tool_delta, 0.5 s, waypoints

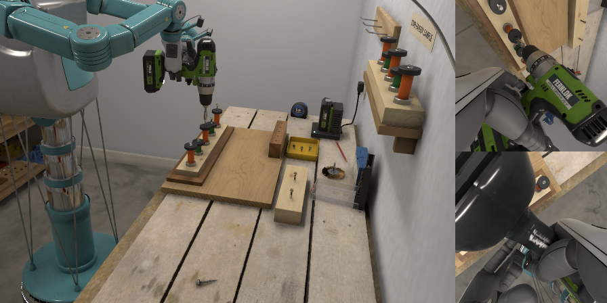R -151 360 1307, 1 68 73, -7 73 -68, 0, tips 21 57 110, 21 45 88, 5 37 79. L -114 312 1287, 5 -26 -97, -1 -97 26, 77, tips 15 13 123, 16 -115 120, 6 -43 74. Base. Camera 648, 1 44 90, 100 -3 0

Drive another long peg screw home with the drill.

R499509507498499502500t509529474i499491490m501498490 L500498499500500500484t500500500i499519507m501500500 B500500500
